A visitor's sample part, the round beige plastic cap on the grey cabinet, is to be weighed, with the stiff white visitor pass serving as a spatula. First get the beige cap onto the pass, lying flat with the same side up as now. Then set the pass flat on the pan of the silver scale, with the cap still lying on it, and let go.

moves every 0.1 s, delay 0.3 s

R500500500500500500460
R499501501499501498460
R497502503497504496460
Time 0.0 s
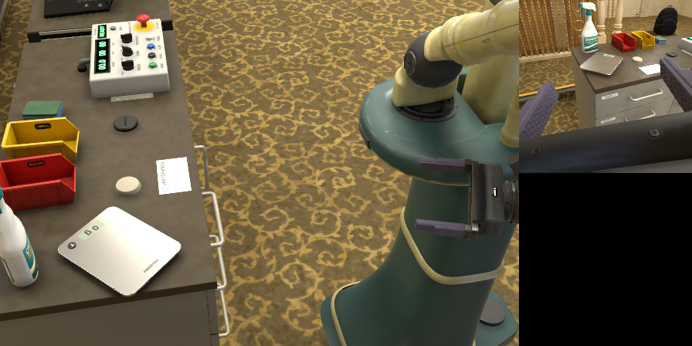C541 R562674434403506522520474595110e607596446

R493503507494509492460
R490506511491514486466
R487508514489517482500
R485509515487519480500
R484510515485520479500
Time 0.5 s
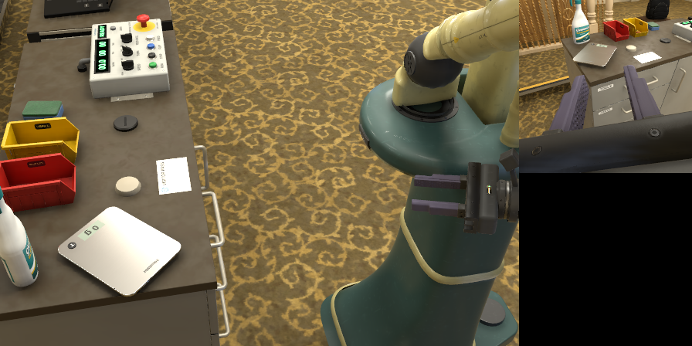C541 R560675436406517530526478594029e604594447

R484511514484519479500
R483511515483519479500
R483510514482518479500
R481510514481517479500
R479511514480517480500
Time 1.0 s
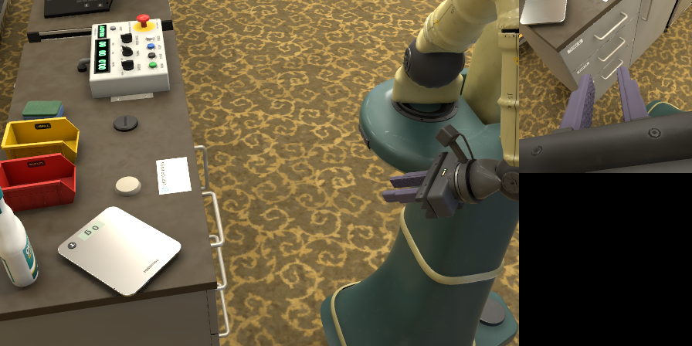C541 R552681444436559549552487584026e587582458

R477511514478517481500
R474511514477516483500
R473511515478514485500
R473510514480512489500
R472510513481511491500e480498523
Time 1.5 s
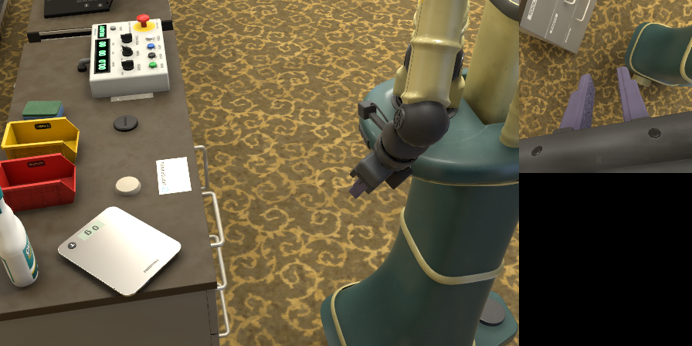C541 R542687451475590536572492569026e570572477

R473510513483509494500e480500520
R473509514485508498500e479501520
R474509514487508500500
R474509513487508500500
R471510514488508502500
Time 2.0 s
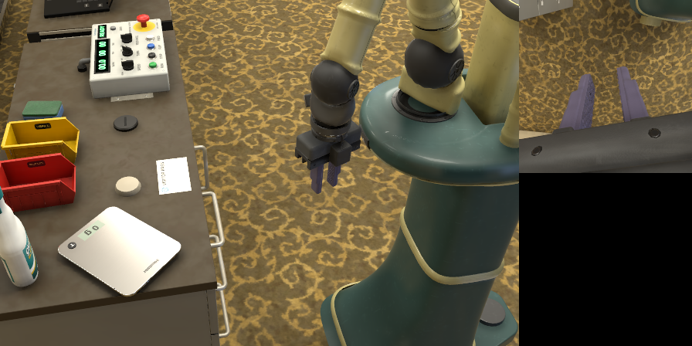C541 R527693459500600503585499553026e558570491

R467511517489509505500
R466512518489510507500
R461514522490512510500
R451518527492516515500
R445521531495520518500
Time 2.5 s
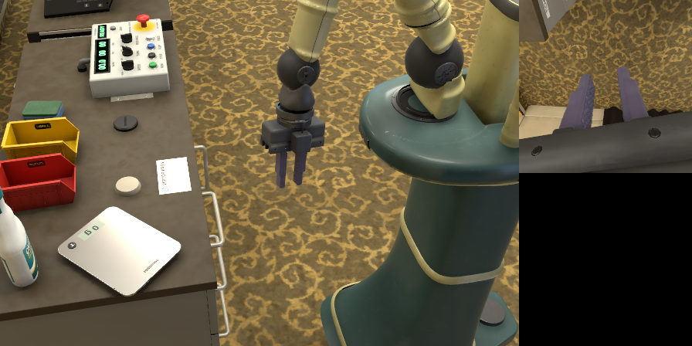C541 R509699468494597477592514535026e543572505

R444522533498524520500
R446522533502526520500e464529500
R450521533506527519500e465531487
R453521534508528517500e468533475
R455522533510528515500e471535468
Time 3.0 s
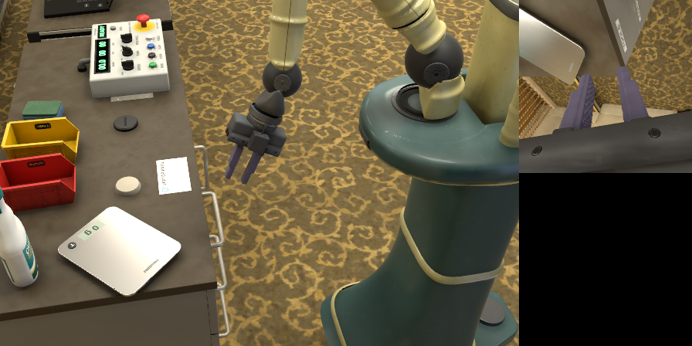C541 R485709482460588474591542504026e524584521

R456523533511529511500e473537465
R457524533511530508500e476538465
R461523530509527505500
R466521525507523502500
R473516519505517501500
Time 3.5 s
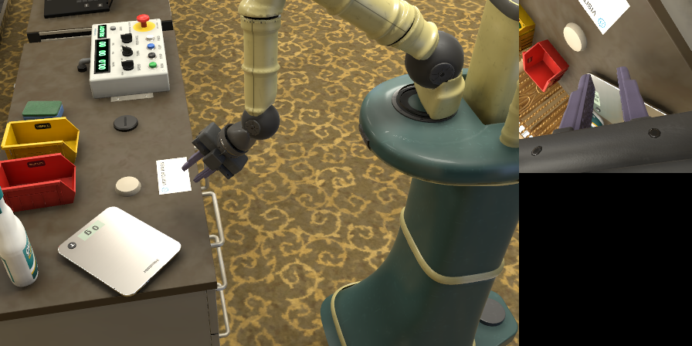C541 R459721501434573516568567470026e507602510

R482511511503510500500
R490506505501505500500
R496502501
hold
hold
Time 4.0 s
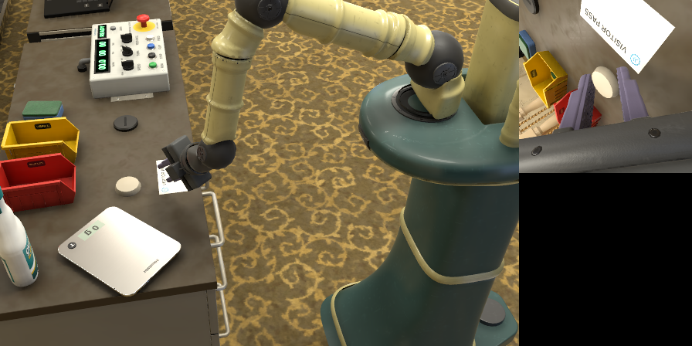C541 R442732515444567549551574456026e499618500

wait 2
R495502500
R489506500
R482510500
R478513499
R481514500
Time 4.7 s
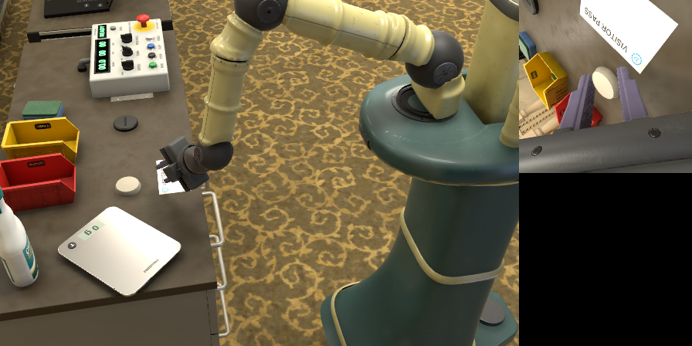C541 R440733515444567549550575456026e498620500

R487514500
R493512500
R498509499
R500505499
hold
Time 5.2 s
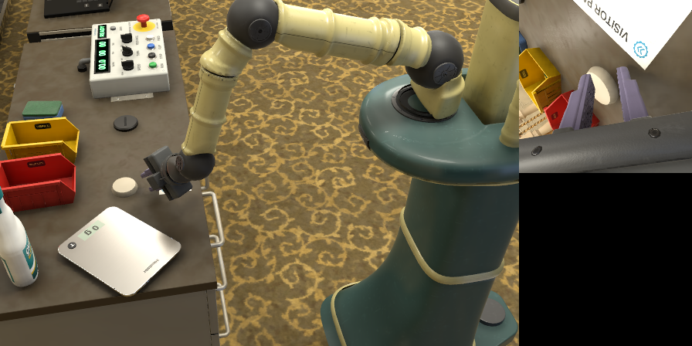C541 R431740515444567549550575456026e495629499

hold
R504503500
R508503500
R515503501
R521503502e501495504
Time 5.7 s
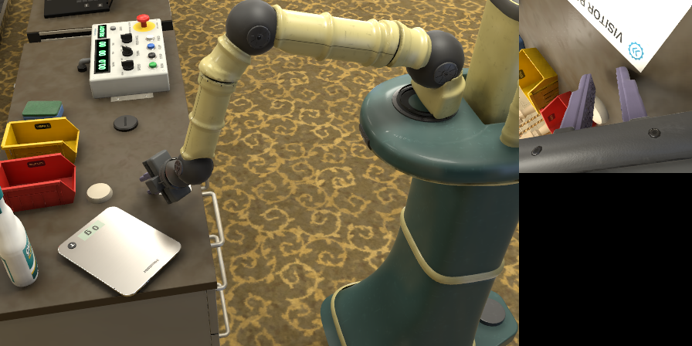C541 R430741515444566549550575456025e494631499

R523502503
R523502503
R522503503
R520502502
R516502502
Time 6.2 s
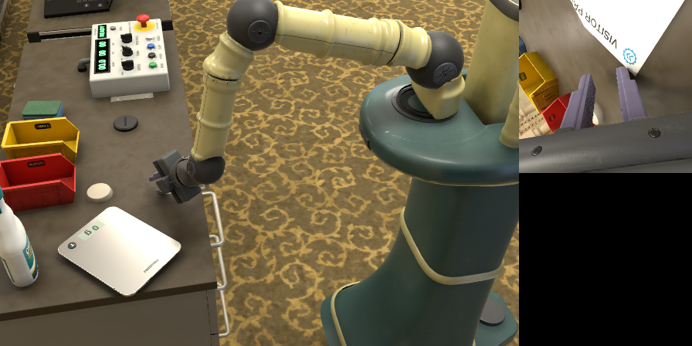C541 R437741515443566549549575456025e495629500

R511501501
R505496500
R502490499501501500500
R515489500505502504500
R533491500509503508500
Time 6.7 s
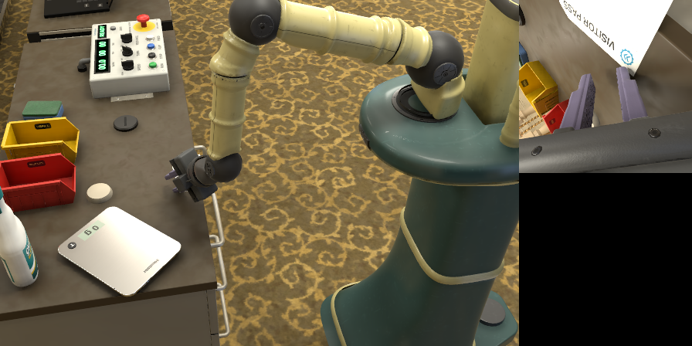C541 R445741516443566549550575456025e496626499

R542492500511503511500e503512472
R544494500512504512500e502520469
R539500500515505514500
R531506499518506516500
R519514497519507518500
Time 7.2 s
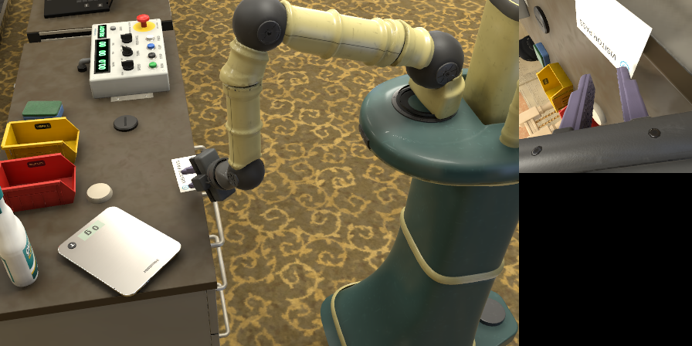C541 R455737515440557556543582462026e498627491

R507519498519507518500
R500518502515505514500
R495512506509503509500
R491505510505501504500
R489501512502500501500
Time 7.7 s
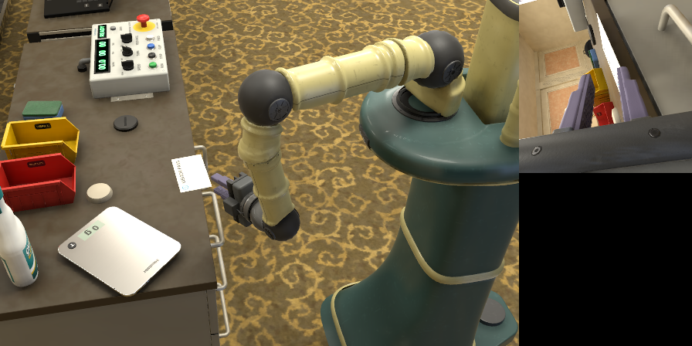C541 R471742515436514576510599490026e500655470

R490500511
R492500509
R495500505
R498500502
hold
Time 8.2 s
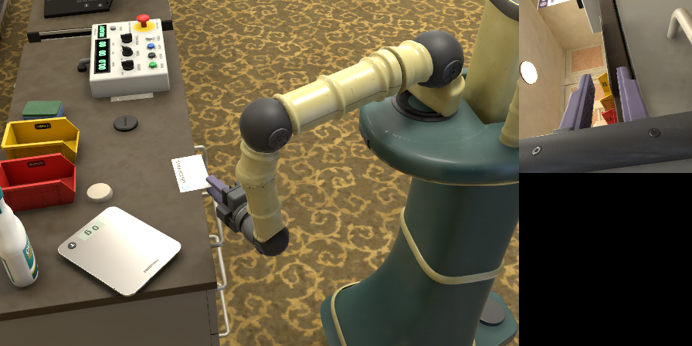C541 R466745520437501578501600499026e500665471

hold
R500500500500500500474
hold
hold
hold
hold
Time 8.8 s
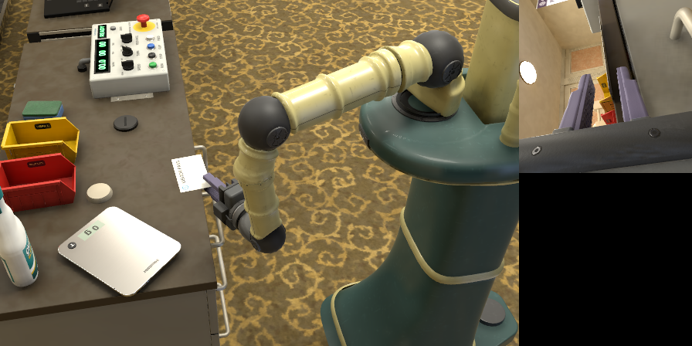C541 R465745521437502578501600499026e500665472

hold
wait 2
R501498500499500500500
R501494500498500499500
R499487500496499497500
R496477500492496495500
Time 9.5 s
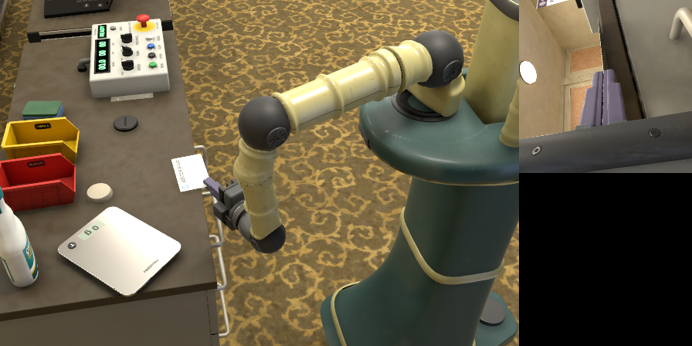C541 R465745521437502578501600499000e500665472

R493469501488491493500e496441517
R488463501484484492500
R484462501482479493500
R481466500483476493500
R478473500485475492500
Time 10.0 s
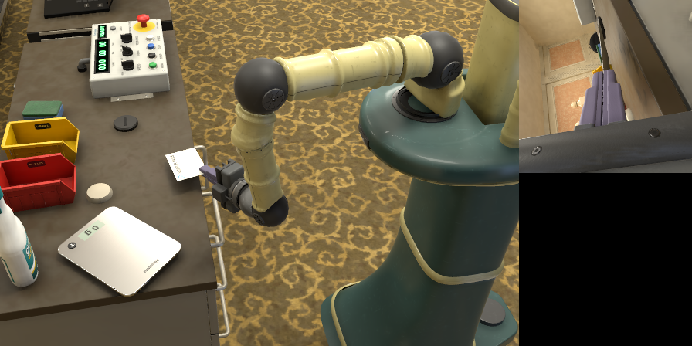C541 R463735521433516572509599487000e498648476

R475480501488475491500e505455556
R472485501490474491500e505464562
R469489501492474492500e507473557
R467491500494474492500
R467492500495474492500
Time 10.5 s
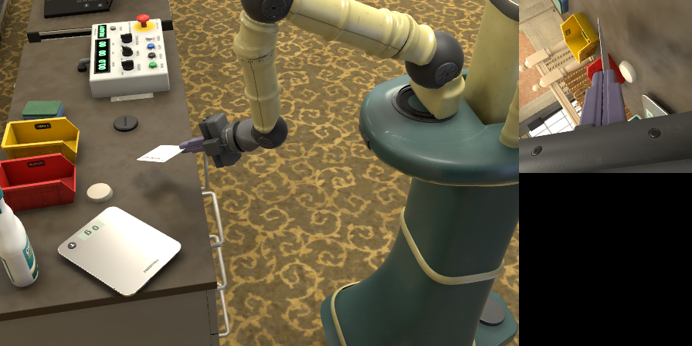C541 R451718521414546524538587469000e501615498

R467494500497476492500
R468496500498478493500
R470498498498480494500
R474500498499483495500
R476501499499485496500
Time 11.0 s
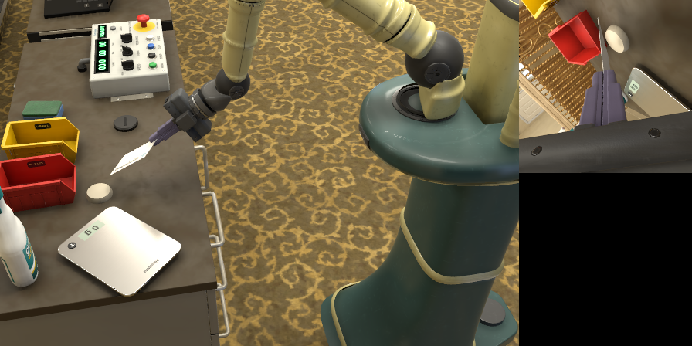C541 R434714521422559481562577484000e505605525

R477502498499487497500
R479502499500489497500e494519515
R480503498500489497500e490517497
R481503496500488497500e486518488
R483503497500489497500
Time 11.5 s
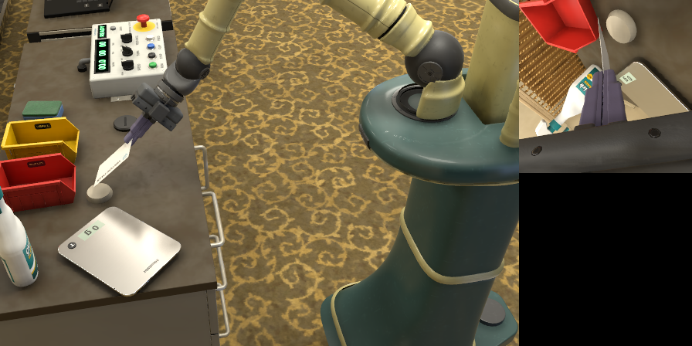C541 R421715521436565460570571502000e505612545

R487503499500492497500
R493502499500495498500
R497500499
hold
hold
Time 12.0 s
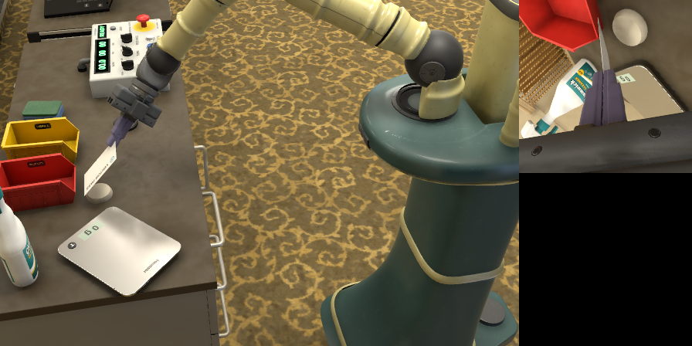C541 R412717520448569449573567516000e499621541

R499504500
R497508500
R494513500
R494516500
R502513502
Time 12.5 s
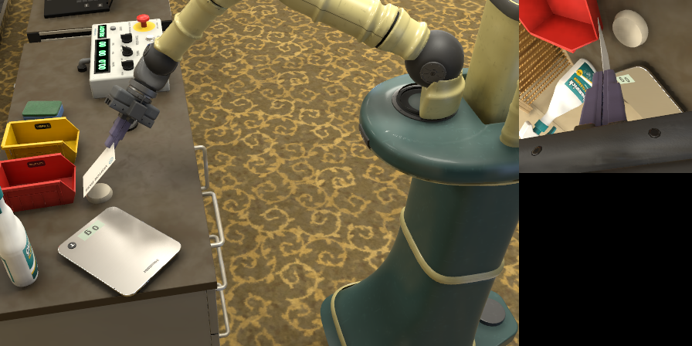C541 R411718520449569449573567516000e498623540

R511506504
R521501506
R528500507
R531500507e514483520
R534500508
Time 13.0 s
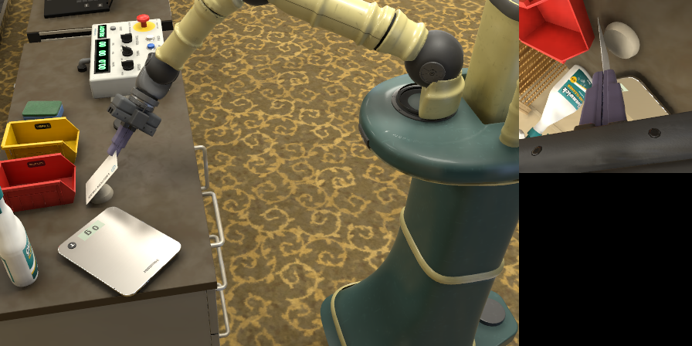C541 R412724521448569449573567517000e497627542

R535499508
R536500508
R535500508500500500500
R535500509
R535500508
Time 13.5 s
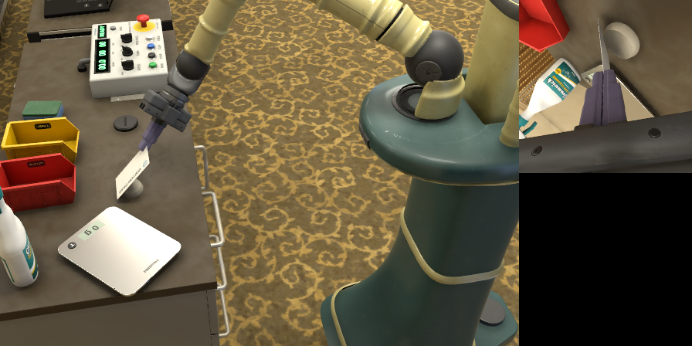C541 R431724525448569449572567516000e504619551

R535500508e514490515
R535500508e514491514
R534500508e513491511
R532500508e511492509
R528500506e509494508
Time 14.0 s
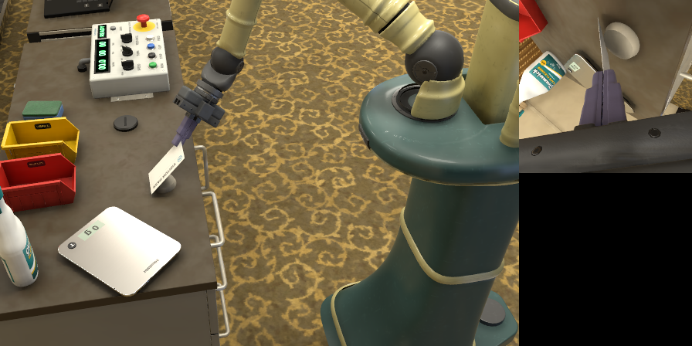C541 R450724529448568449572567516000e512612560

R520500505e507496506
R512499503500500500500e505497504
R506494501500500502500
R504490500499500506500
R510495502497500512500
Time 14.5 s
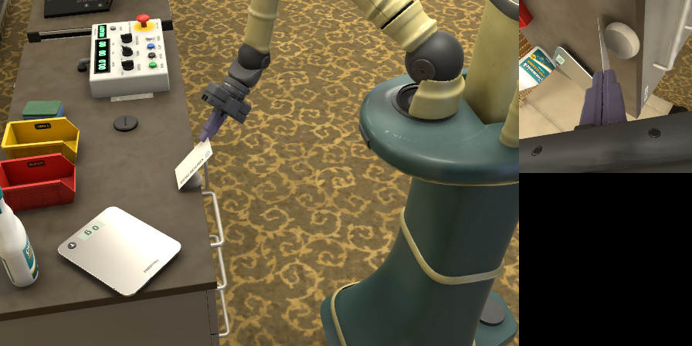C541 R464724533448568449572567516000e517608565

R519505504496501518500
R526513506496503523500
R530518507496503524500
R533519506496503523500
R535519505496503521500
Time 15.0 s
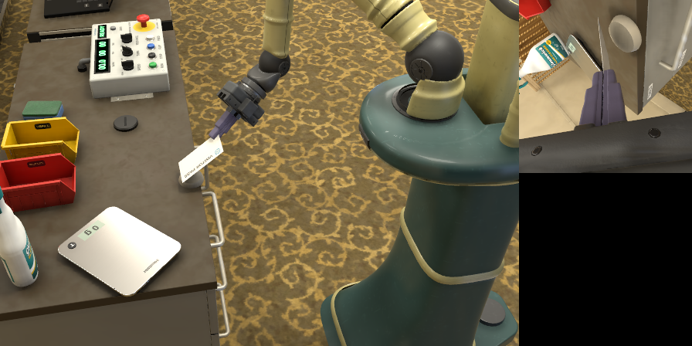C541 R471723534434553447556582512000e520612571

R535517503496503518500e523564538
R534515502497503515500
R527511502498502511500
R517507501499501506500
R508503500500500503500
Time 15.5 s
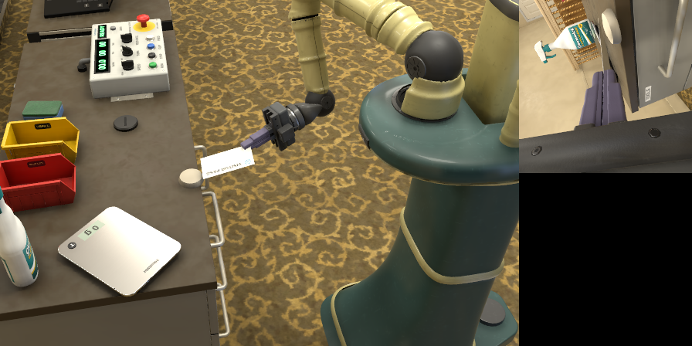C541 R488732536418523448524597504000e526645593

hold
hold
hold
R499507499
R497514499500499499500
R495519498499498499500
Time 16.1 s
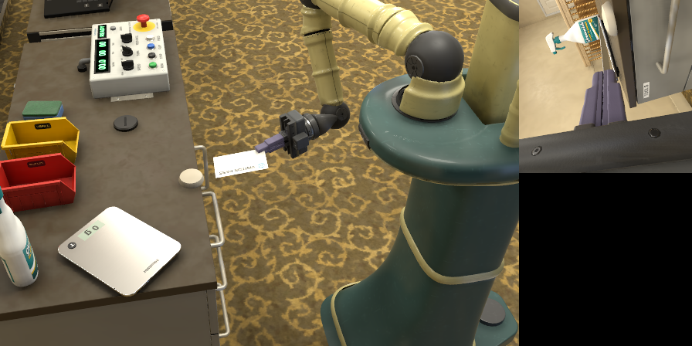C541 R496735536414512450513599502000e533658599

R494519498499498500500
R490512497500499500500
R485504497
R485500498
R488499498
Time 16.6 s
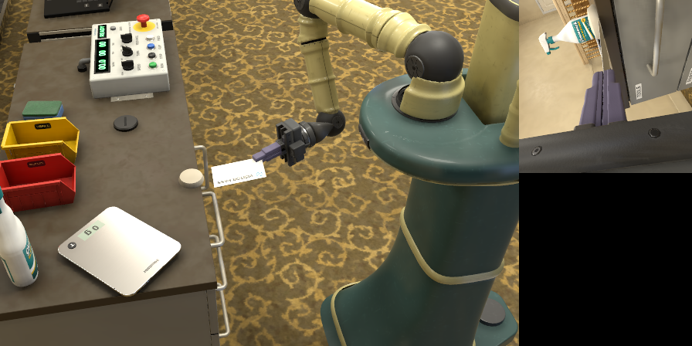C541 R494743536416512448513599502000e531664598

R493495499
R497491500
R496493499
R492498498
R492502499
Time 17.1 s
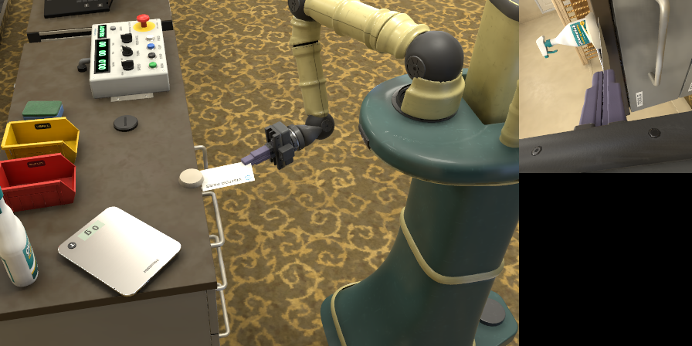C541 R487743534416512447513599502000e527663595

R486504498
R440502490501500497500
R394497482e455483458
R403489482498500511500
R444483490495500526500
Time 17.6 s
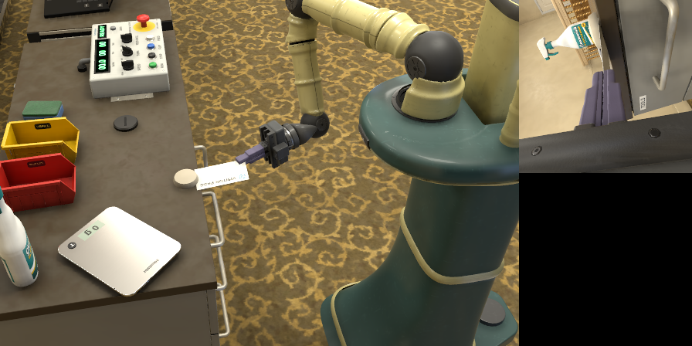C541 R484742534416513448514599502000e525662594

R487482500495501529500
R518486505496501524500
R553494510498501514500e525521522
R574499514
R554499510
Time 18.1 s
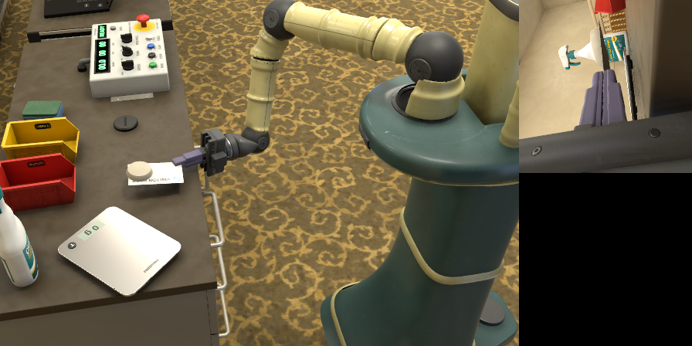C541 R446738527416492446492600498000e512670581

R520500503
hold
hold
hold
hold
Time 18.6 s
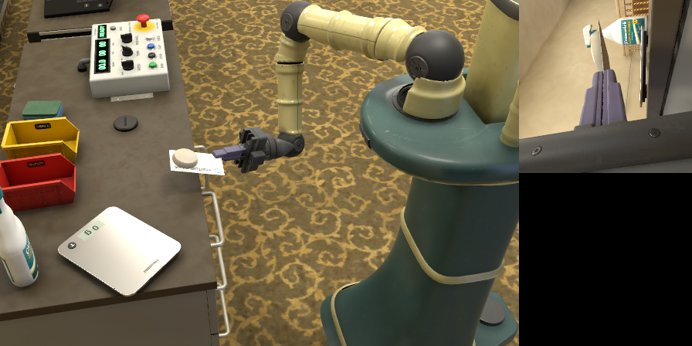C541 R470735532418477448475597496000e522675590

hold
hold
R499499496500501499500
R497497492500501497500
R494495486500502495500
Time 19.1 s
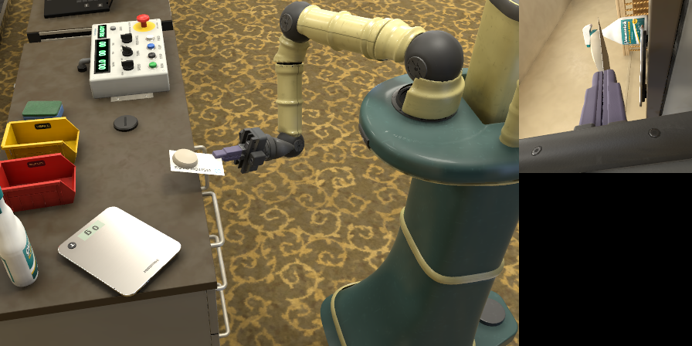C541 R470735532418477448475597496000e522675590

R491493479501504493500
R489491470501506490500
R486489464501507487500
R484489460501507487500
R483491459501507489500
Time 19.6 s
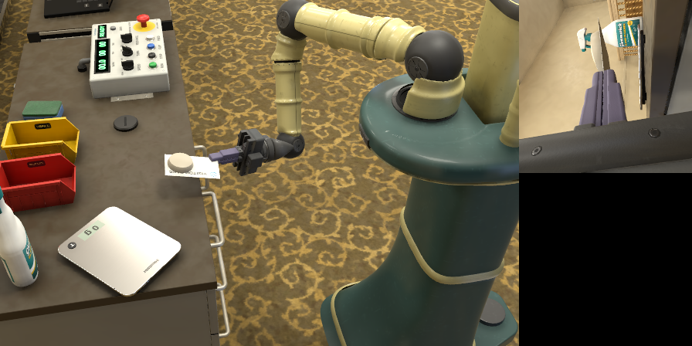C541 R467733526415483451482598497000e519672588

R482493459500507491500e478498473
R481494458500508492500e478504469
R481497458500508493500e478507466
R481498457499507493500e478506462
R480500459499508493500e480507462
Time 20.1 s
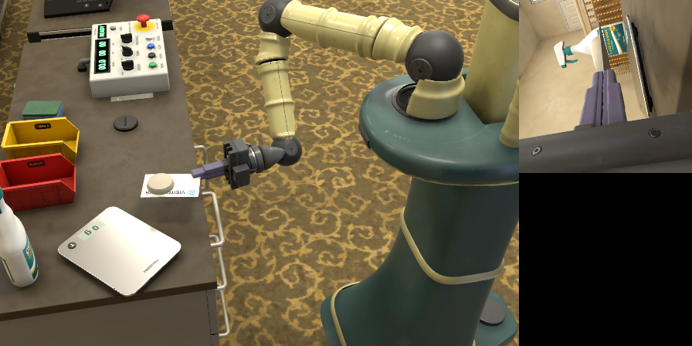C541 R458728504407503463503600499000e508666576

R479503460499508493500e482509460
R480505461499507492500e485509461
R481506462498507492500
R484508469498506493500
R488510478499504495500
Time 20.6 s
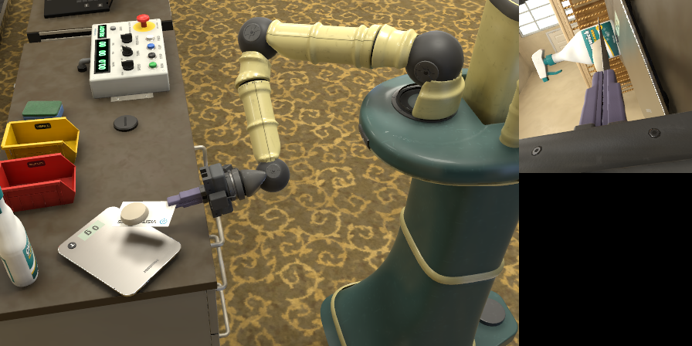C541 R447728481404515477516599497000e497670555

R494510489500502497500
R499508496
R500504500
hold
hold
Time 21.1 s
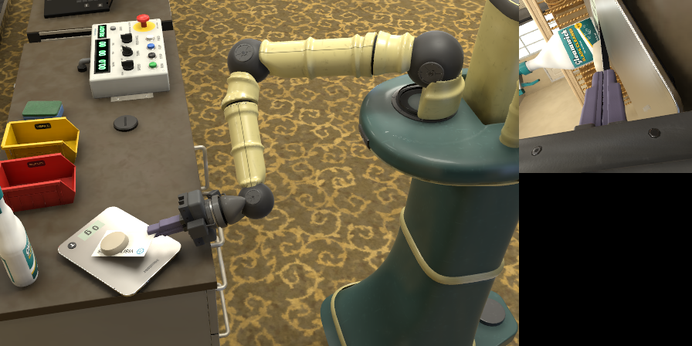C541 R439733467404526486527596493000e492674540

R500501500500500499530
hold
hold
hold
hold
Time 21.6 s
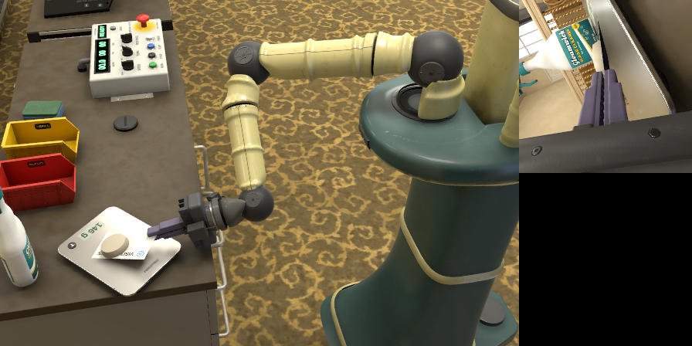C541 R439734467404525486526596493001e492674539

hold
hold
hold
R501499500
R505499501e502505505
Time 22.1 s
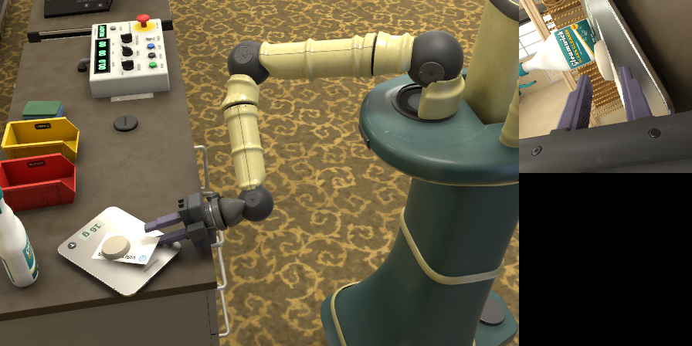C541 R439734467404526486527596493030e492674539

R510499502e502505505
R514500503
R515500502
R517497502501499498500
R517494502502497495500
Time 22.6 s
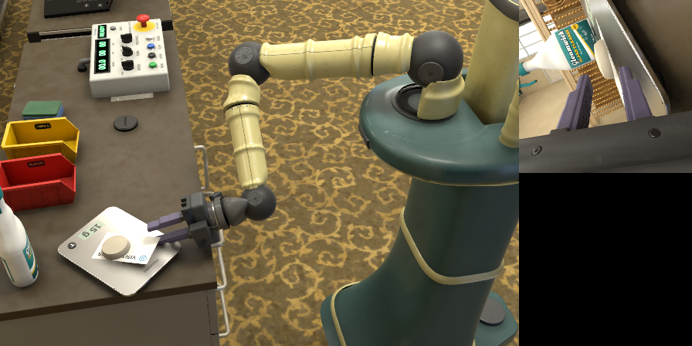C541 R441734467404526486527596493030e492676541

R518488503505494489500e500472512
R522481502508490484500
R525477502510488482500
R524479502510489482500e504422495
R519485501507492486500e505430487
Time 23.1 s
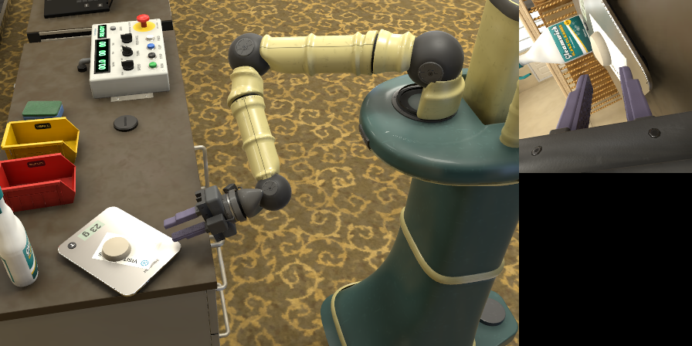C541 R449733468407532483533594496030e493669544

R512490500504495491500e506455490
R506495500
hold
hold
hold
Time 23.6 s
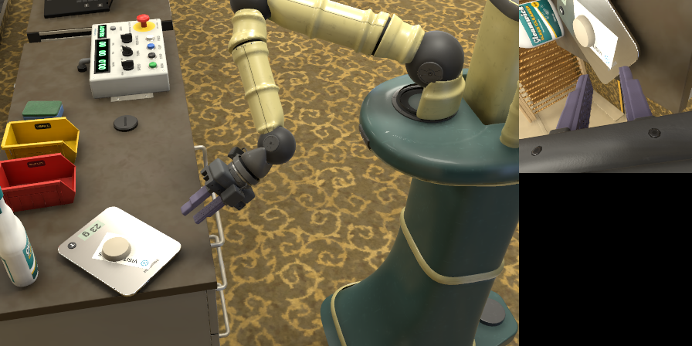C541 R461722469424561475558580519030e494637543

hold
hold
hold
hold
hold
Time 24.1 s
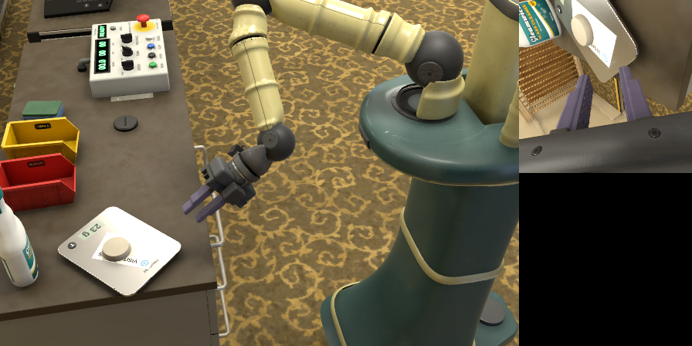C541 R461722469425561475558579519030e495636543

hold
hold
hold
hold
hold
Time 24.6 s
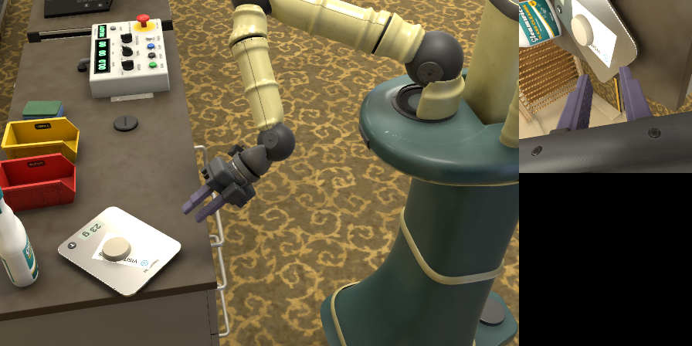C541 R461722469425561475558579519030e495636543

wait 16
R501499500
hold
R500500499
done
